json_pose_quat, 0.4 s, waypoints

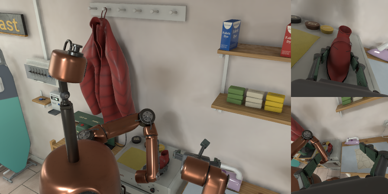R 501 -215 513, 44 75 -49, 84 -53 -6, 138. L 513 299 25, 64 66 -40, 72 -70 0, 75. Camera 96 -945 1181, 22 87 -43, 97 -26 -2
{"right": {"position": [0.501, -0.215, 0.513], "rotation": [0.267, -0.763, -0.404, -0.429], "gripper": 0.138}, "left": {"position": [0.513, 0.299, 0.025], "rotation": [0.213, -0.772, -0.326, -0.503], "gripper": 0.075}}

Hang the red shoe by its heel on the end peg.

{"left": {"position": [0.513, 0.300, 0.025], "gripper": 0.051}}
